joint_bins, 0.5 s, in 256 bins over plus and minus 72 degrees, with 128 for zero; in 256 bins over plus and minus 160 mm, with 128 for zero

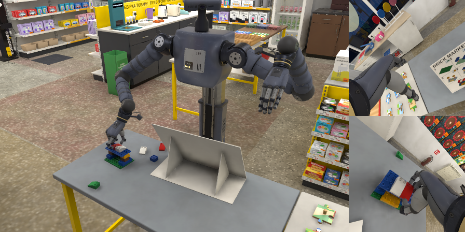R joints 28 48 -58 108 12 -65 66, 505 -229 75, 3 -3 -100, 100 -9 3, 30, tips 15 16 107, 16 79 109, 6 44 62, -11 43 56, -22 41 51. L joints -3 67 48 119 78 -103 12, 381 477 444, 0 0 -100, -100 0 0, 96, tips 15 12 123, 21 -106 124, 4 -106 125, -13 -107 122, -28 -104 102. Torso joints 777. Base. Camera 1395 767 907, -73 -51 -45, -57 82 -2

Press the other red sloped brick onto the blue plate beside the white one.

130 130 130 135 132 122 127 91 128 128 129 128 129 129 128 128 134 128 128 133 127 128 131 128 128 128 128 128 128 128 255 128 128 128 128 128 128 128 128 128 128 128 128 128 128 128 128 128 128 128
